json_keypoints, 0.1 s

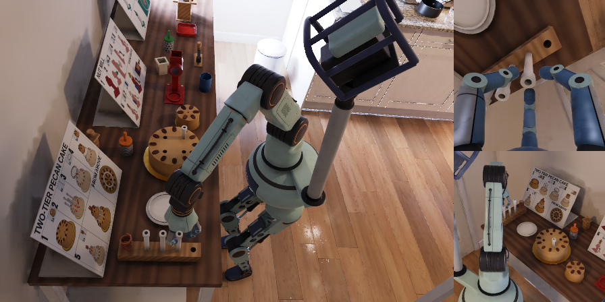R 415 312 146, 0 -1 -100, -26 97 -1, 33, tips 0 -25 146, 21 12 146, -21 13 146. Base. Camera 545 846 1181, -26 -61 -75, -96 24 14
{"arm": {"points": [415.4, 313.0, 266.4, 421.9, 286.1, 146.6, 408.2, 337.8, 146.2], "thumb": [0.0, -24.9, 146.1], "index": [21.5, 12.2, 146.4], "middle": [-21.1, 12.6, 146.4]}, "base": [0.0, 0.0, 0.000]}

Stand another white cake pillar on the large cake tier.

{"arm": {"points": [415.4, 313.0, 263.0, 421.0, 290.0, 143.1, 409.3, 334.2, 142.8], "thumb": [0.0, -21.0, 146.1], "index": [17.5, 10.2, 146.4], "middle": [-17.1, 9.6, 146.4]}}
